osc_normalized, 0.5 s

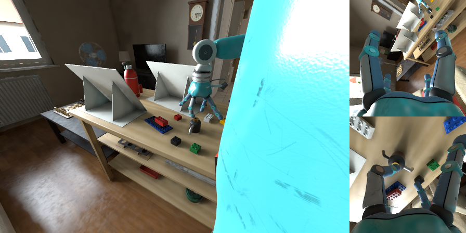R 252 -487 115, -1 0 -100, 22 98 0, 47, tips 0 -30 123, 95 0 110, 0 30 123, -92 0 112. L 421 310 407, 13 -96 -26, -96 -6 -26, 126, tips 0 73 123, 73 0 123, 0 -73 123, -73 0 123. Base. Head -60 30. Camera 122 -78 339, 44 -75 -50, -86 -51 0

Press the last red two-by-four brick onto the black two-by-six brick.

[-0.733, -0.121, 0.000, 0.004, 0.014, 0.073, 0.26, 0.000, 0.000, 0.000, 0.000, 0.000, 0.000, 0.000, 0.000, 0.000, 0.000, 0.000, 0.000, 0.000, 0.000, 0.000, 0.000, 0.000, 0.000, -1.00, 0.000, 0.000, 0.000, 0.000, 0.000, 0.000, 0.000, 0.000, 0.000, 0.000, 0.000, 0.000, 0.000, 0.000, 0.000, 0.000, 0.000]
